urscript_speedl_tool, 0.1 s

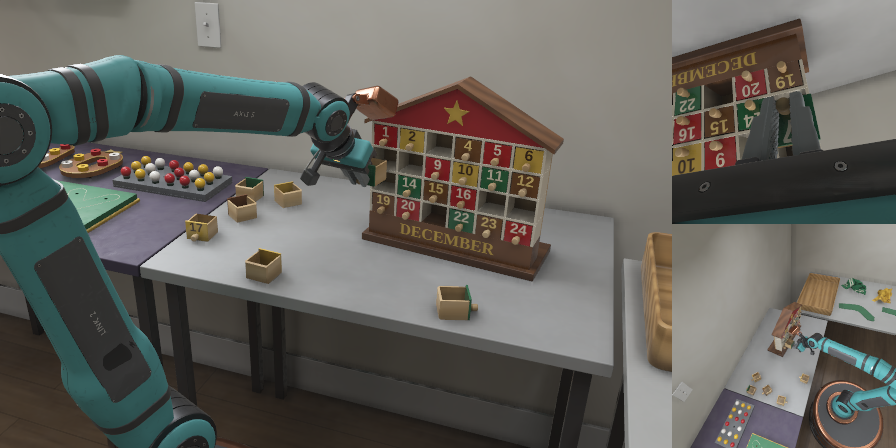R 49 487 1245, 34 76 55, -85 0 52, 13. Base. Camera 671, 0 43 90, 100 -1 0

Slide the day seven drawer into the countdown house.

speedl(in_tool([-0.009, -0.009, -0.008, 0.00, 0.00, 0.00]), a=5)
rq_move(234)
set_base([0.000, 0.000, 0.00])
